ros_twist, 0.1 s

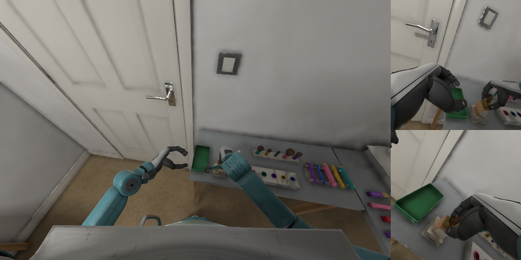R 386 -123 102, -1 0 -100, 99 -15 -1, 25, tips 15 26 124, 22 66 126, 4 65 125. L 367 49 172, 8 -88 -47, -100 -9 0, 38, tips 15 -21 124, 21 -73 125, 4 -74 125. Base. Camera 119 1 677, 63 1 -78, 1 -100 0

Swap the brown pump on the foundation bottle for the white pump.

right_twist: {linear: {x: 0.000, y: 0.000, z: 0.000}, angular: {x: 0.00, y: 0.00, z: 0.96}}
right_gripper: {position: 0.009}
right_thumb: {thumb_x: 0.000, thumb_y: 0.000, thumb_z: 0.000}
right_index: {index_x: -0.005, index_y: -0.013, index_z: -0.007}
right_middle: {middle_x: 0.000, middle_y: 0.000, middle_z: 0.000}
left_twist: {linear: {x: 0.000, y: 0.000, z: 0.000}, angular: {x: 0.00, y: 0.00, z: 0.00}}
left_gripper: {position: 0.038}
left_thumb: {thumb_x: 0.000, thumb_y: 0.000, thumb_z: 0.000}
left_index: {index_x: 0.000, index_y: 0.000, index_z: 0.000}
left_middle: {middle_x: 0.000, middle_y: 0.000, middle_z: 0.000}
cmd_vel: {linear: {x: 0.000, y: 0.000}, angular: {z: 0.00}}
